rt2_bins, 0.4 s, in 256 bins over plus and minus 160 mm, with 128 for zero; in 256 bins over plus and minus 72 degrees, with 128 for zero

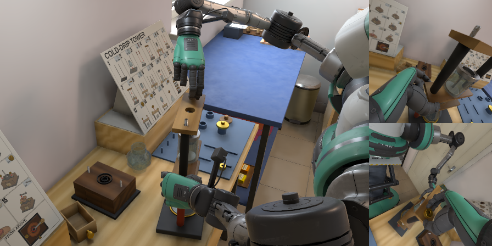R 454 -19 1158, 1 1 -100, -47 88 0, 29, tips 15 25 124, 24 69 126, 6 69 125, -10 41 65, -22 39 59. L 419 117 983, 21 -82 -53, -97 -25 0, 35, tips 15 -12 124, 15 -78 125, 6 -45 62, -10 -43 56, -22 -42 51. Base. Camera 186 704 1565, 31 -78 -55, -92 -40 4

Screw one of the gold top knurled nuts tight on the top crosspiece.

0 128 129 128 128 129 177 178 128 128 128 128 128 128 128 128 128 128 128 128 128 128 128 128 128 128 128 128 128 203 128 128 128 128 128 128 128 128 128 128 128 128 128 128 128 128 128 128
